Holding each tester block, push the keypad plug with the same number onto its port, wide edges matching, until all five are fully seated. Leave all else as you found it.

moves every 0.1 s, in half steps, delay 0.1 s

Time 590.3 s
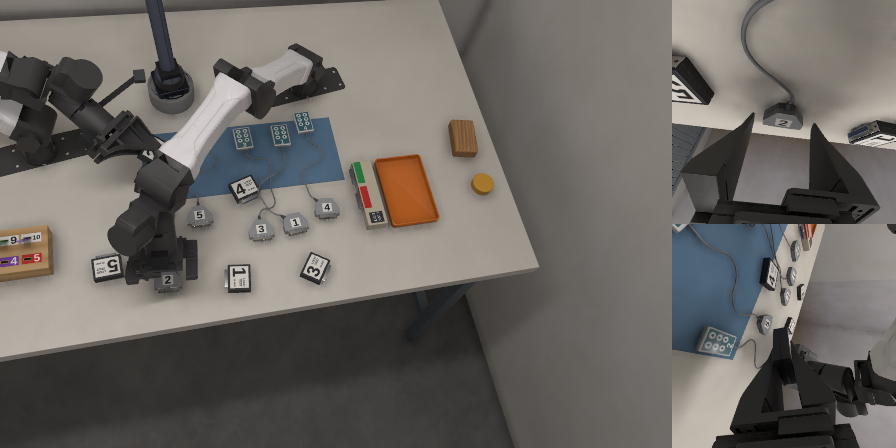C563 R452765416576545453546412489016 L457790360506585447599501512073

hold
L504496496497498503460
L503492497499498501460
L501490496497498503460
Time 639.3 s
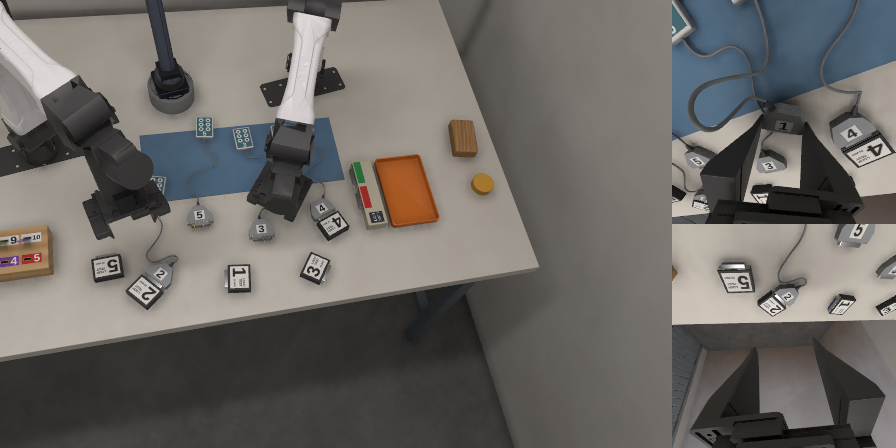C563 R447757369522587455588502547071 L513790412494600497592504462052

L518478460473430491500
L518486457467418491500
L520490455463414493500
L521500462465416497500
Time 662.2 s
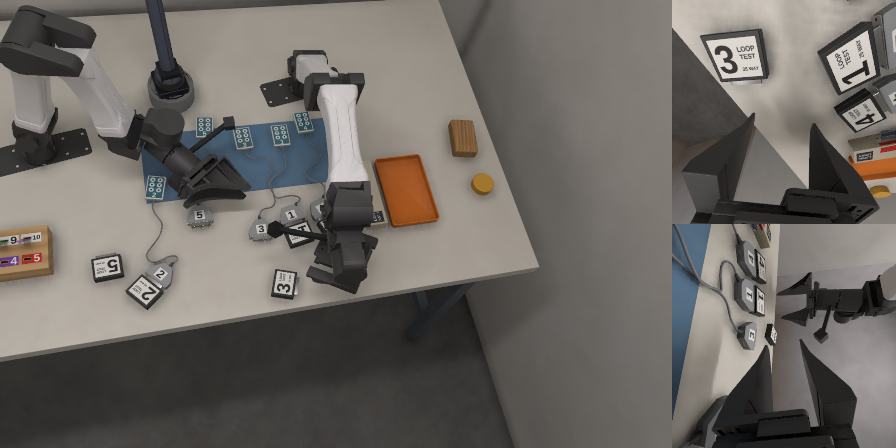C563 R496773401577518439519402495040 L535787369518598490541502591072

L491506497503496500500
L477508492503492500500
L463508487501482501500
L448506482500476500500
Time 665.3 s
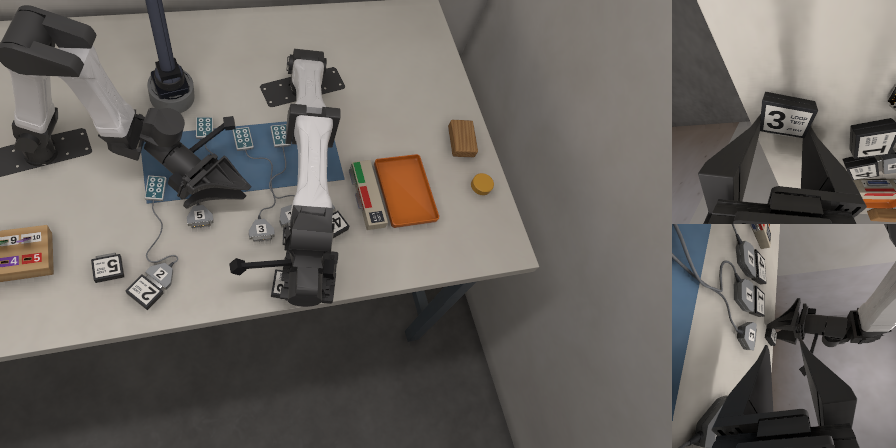C563 R496773401577518439519402495040 L518795360519598493514504599054

hold
hold
L499492504
L499480510500500500500
L499474513
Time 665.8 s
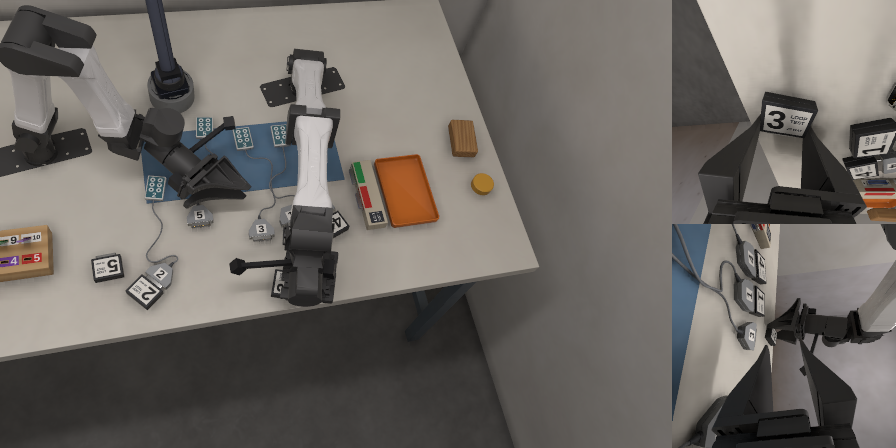C563 R496773401577518439519402495040 L518794360519598494514504599054

L498466514
L495454509
L495452509
L489454509493500502500
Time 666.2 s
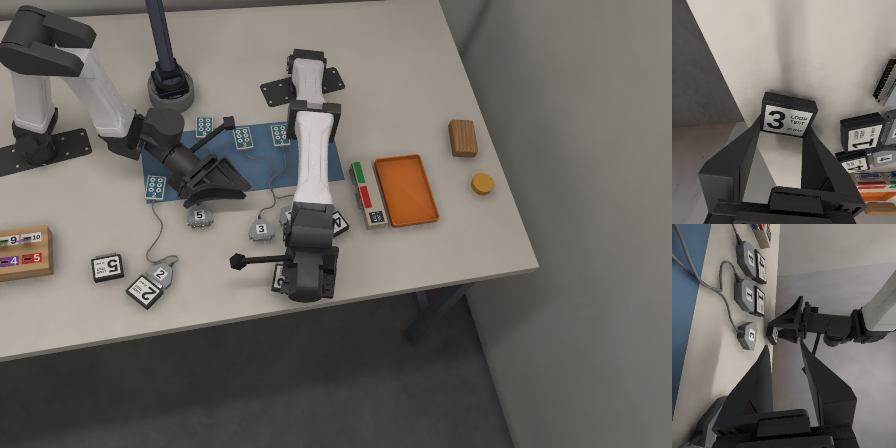C563 R496773401577518439519402495040 L518792362519598496514502599054

L483456512494500503500
L481460521496500504500
L480466525496500504500
L480468533496500507500
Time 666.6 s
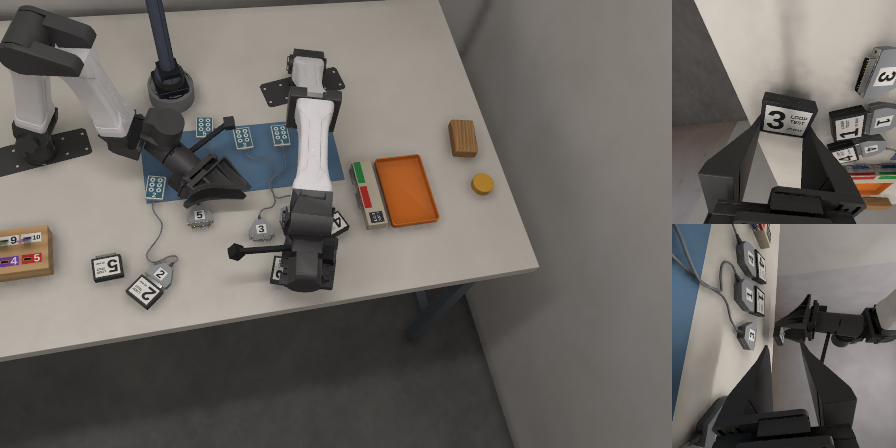C563 R496773401577518439519402495040 L517787365518598495514503599054

R502500504 L479468538495500509500
R496494507500500497500 L471468549495500512500
R489488509498500496500 L461472565498500514500
R483486509 L448470588501500520500
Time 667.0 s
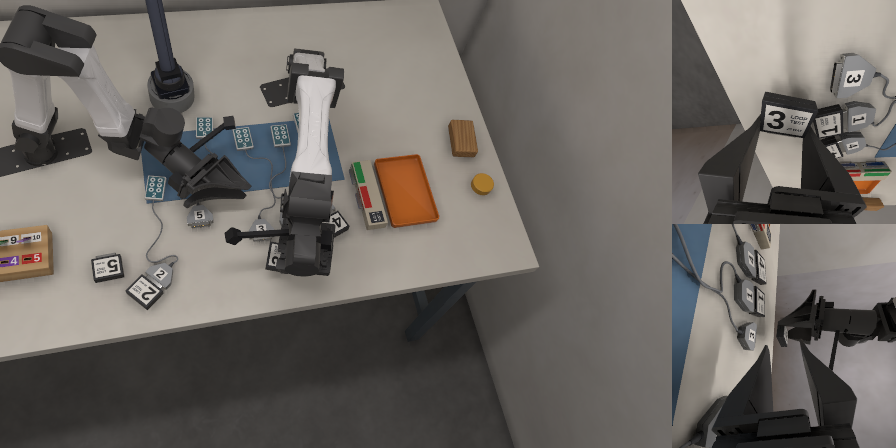C563 R496773402577518439519402495040 L514783371514599494514504599054

R479486511497500497500 L440468606501500523500
R485488508 L439468607501500523500
R489492506 L446472594501500520500
L460480567501500514500
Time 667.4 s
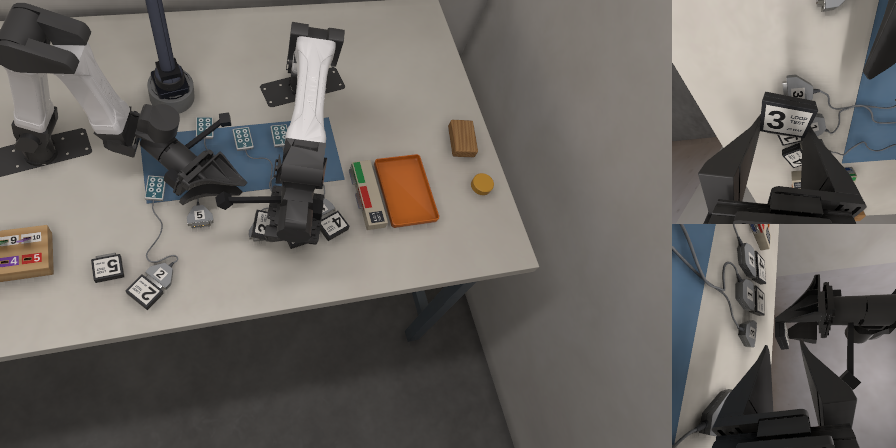C563 R493772403577517439519402496040 L505779387503600496514503599054

L476486541499500510500
R497490500 L487490520
L492492509499500504500
hold
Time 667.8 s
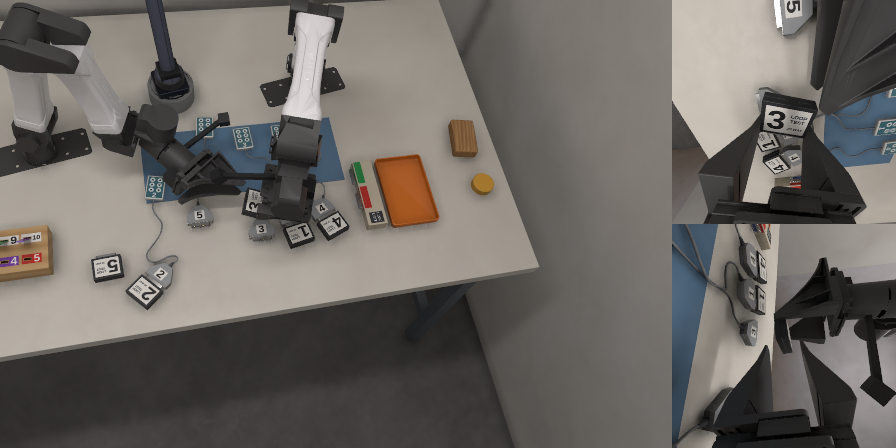C563 R493772403577517439519402496040 L501777396497600497514503599054

L493492502
R499492499500500497495
R508494491
R521500484499500499495
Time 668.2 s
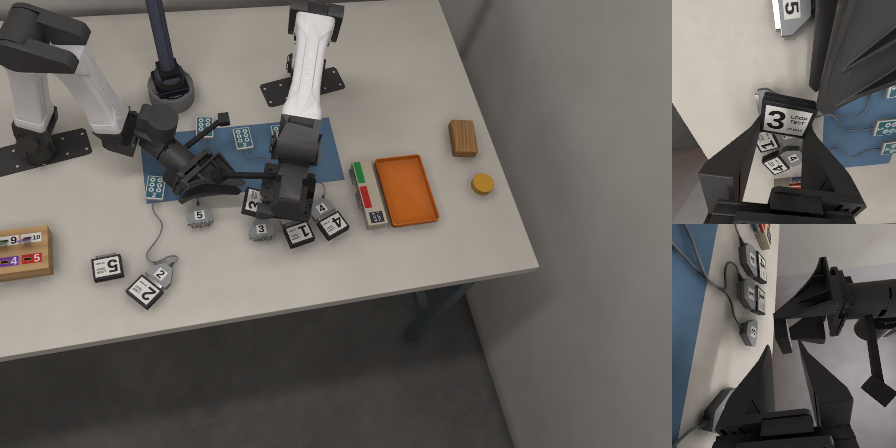C563 R493772403577518439519402496035 L501777396497600498514503599054

R536508470500500500500
R547516461500502503500
R548518460
R541518464
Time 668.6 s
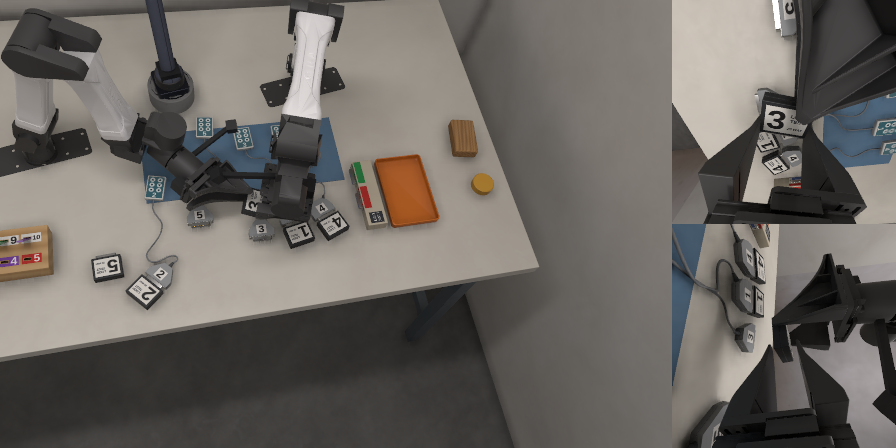C563 R498774399577518439519402495031 L501777396497600497514503599054

R531516472
R522512479500500503497
R514506488500500503497
hold
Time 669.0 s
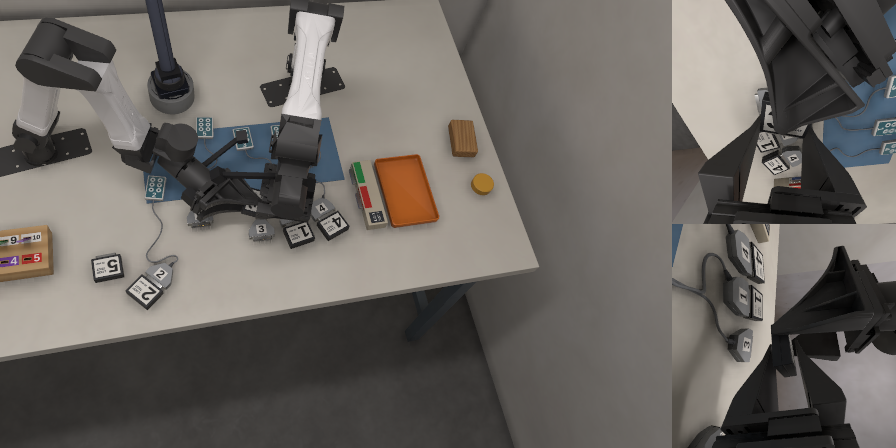C563 R503775394577518439519402495028 L501777396497600497514503599054

hold
hold
R504506496500498503472
hold
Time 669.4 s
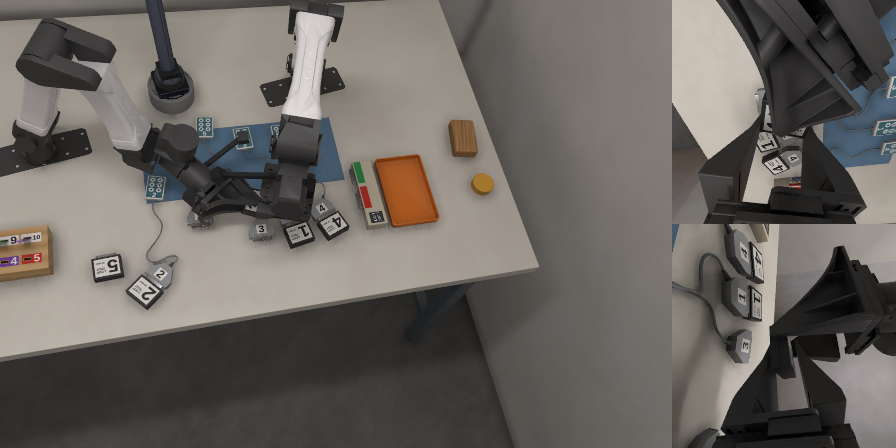C563 R503775394577518439519402495018 L501777396497600497514503599054

hold
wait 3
L493492502499502501519
hold
R503506497
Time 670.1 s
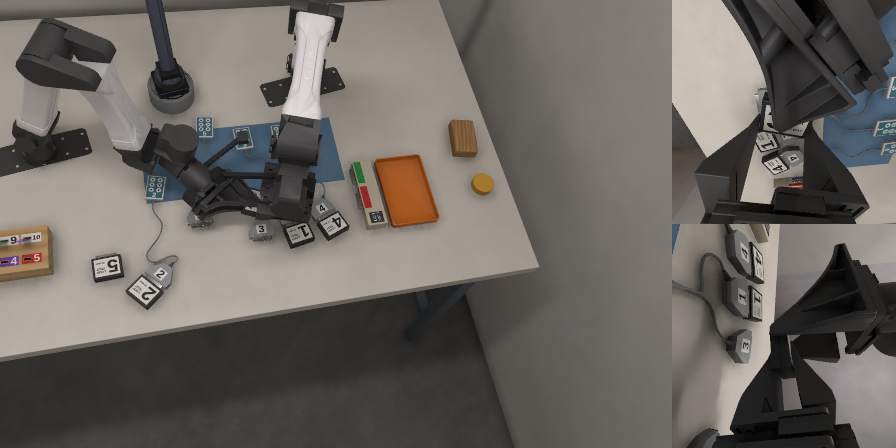C563 R503775394577518439520402495016 L501777396497600498514503599069

R503506497500500500500
L496492502
hold
R496492496 L501486499
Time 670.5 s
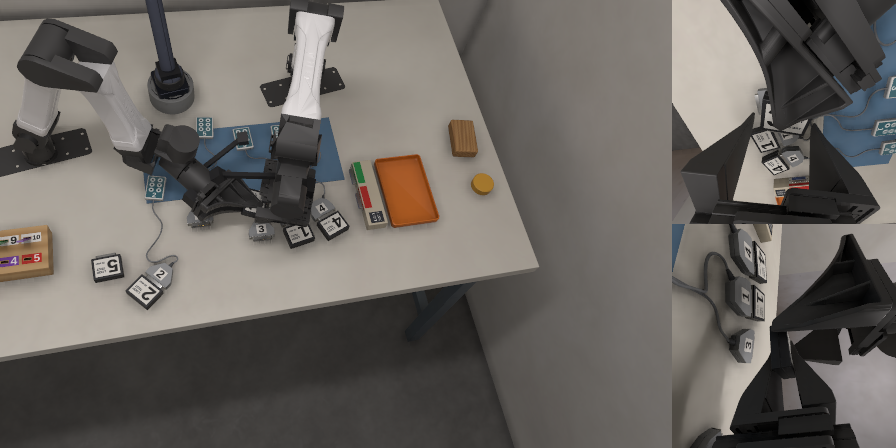C563 R503776394577519439520402495016 L501777396497600498514503599073

R480480498498500496500 L515476495496500502500
R455472505497496497500 L526468489493506499500
R424468514497488503500 L535464483486518495500
R406468525497474509500 L529470483480538489495
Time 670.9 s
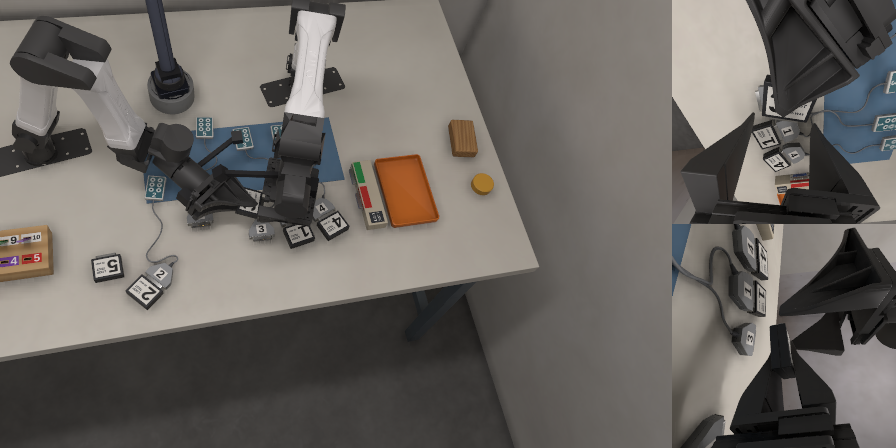C563 R499775395577520440521402496016 L503776396497600497516504599073

R395476537498456517500 L514486491474560484500
R402490541498450520500 L504498493470574480500
R421500538498454517500 L497506494466582474500
R446506529500468511500 L491508495468586470496
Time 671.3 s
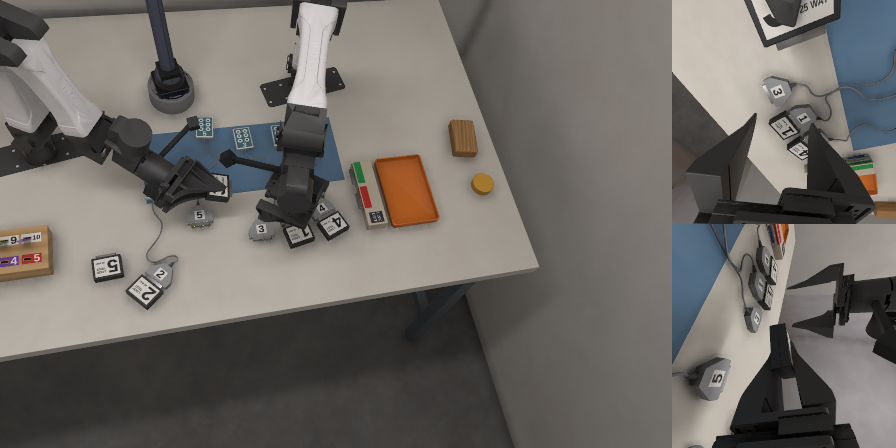C563 R483771400587525458529404503016 L506774394503598482548514586068

R471506517502482507500 L491510492468584464500
L493510490467582462500
L493510490467578462500
L493514490470570464500
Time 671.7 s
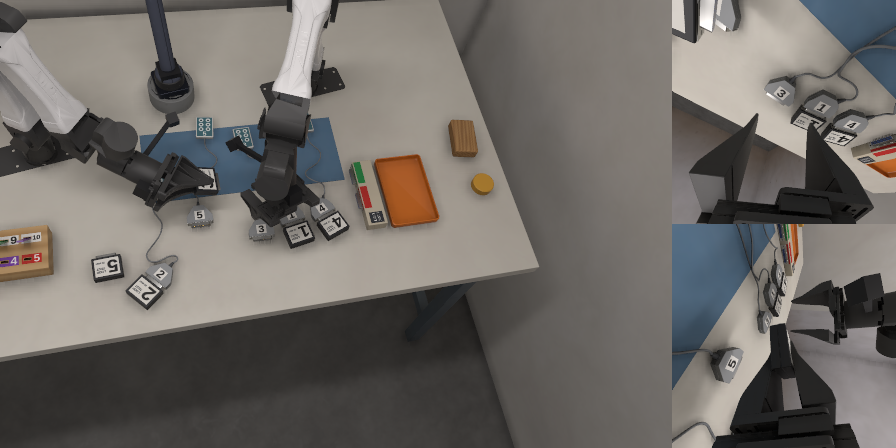C563 R479772403590530468533406506016 L504777392508592462586513550064

R494498500 L488524489473558467500
L486538492483542474497
L483554492492526482497
L486550495
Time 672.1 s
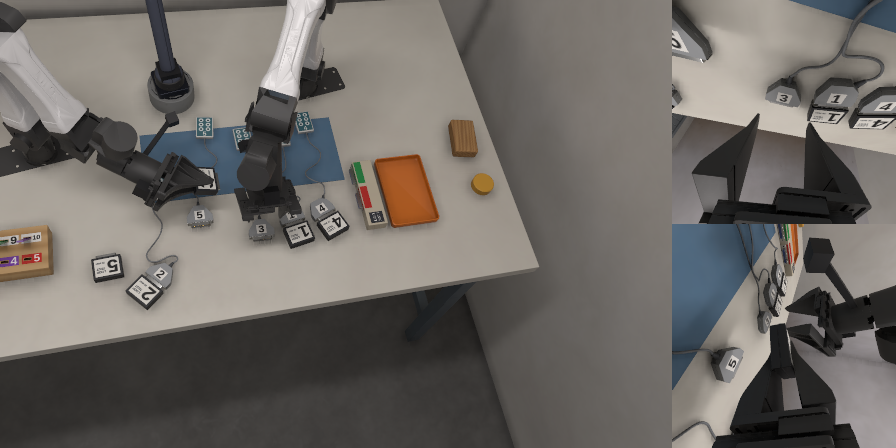C563 R478772403590529468533406506016 L502782391509585448598501519061

L491540497
hold
hold
hold
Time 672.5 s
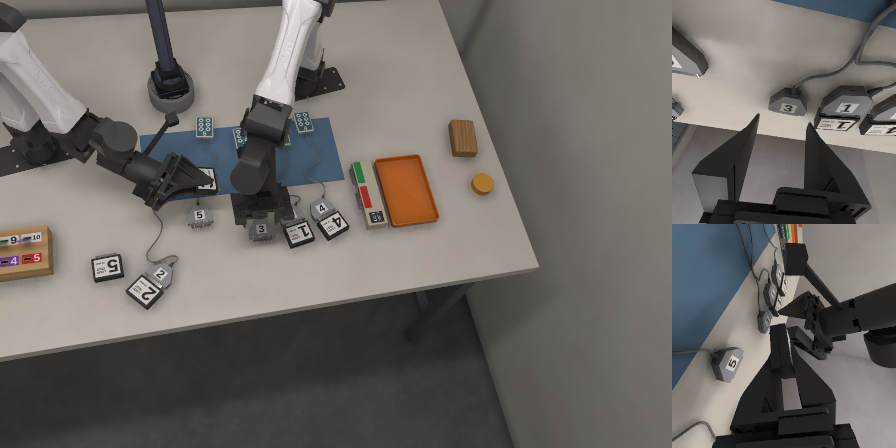C563 R478772403590529468533406506016 L501785389509584446599500516061

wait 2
L503518506504500498500
L506524505506500500500
L507532504
L507536504
L507542504503500500500
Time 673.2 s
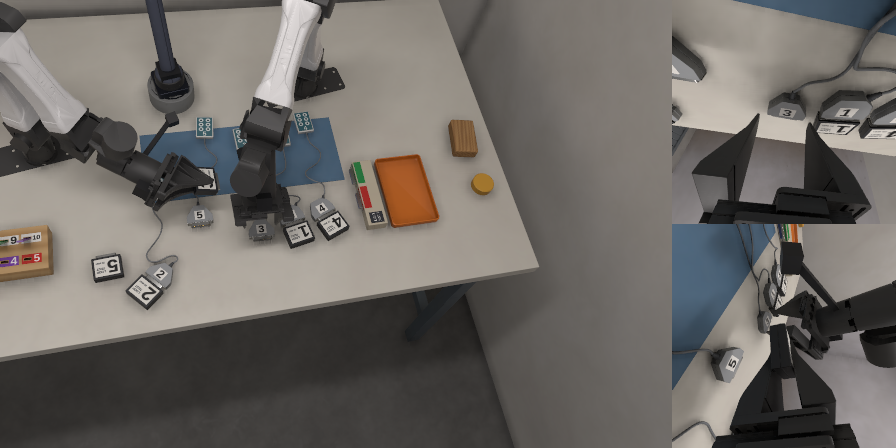C563 R478772403590529468533406506016 L501788390509584447599500517061

L506544503
L503536503
L503526503
hold
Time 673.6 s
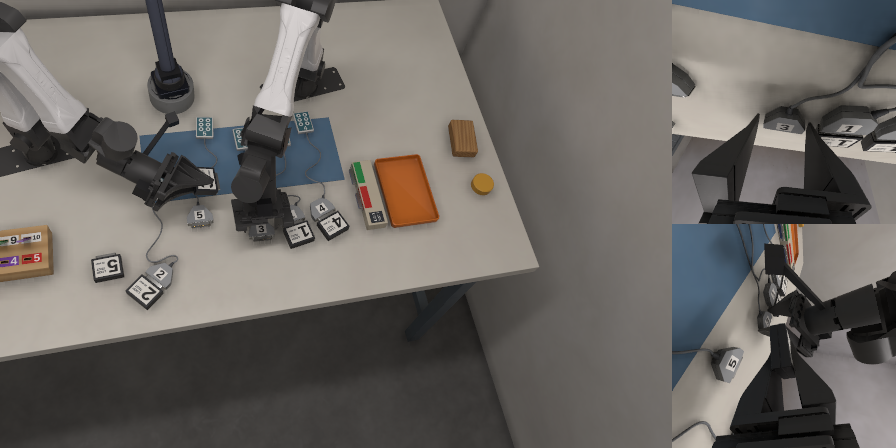C563 R478772403590529468533406506016 L501793390509585447599500517061

hold
hold
L504512504503500500460
L504512504503500500460
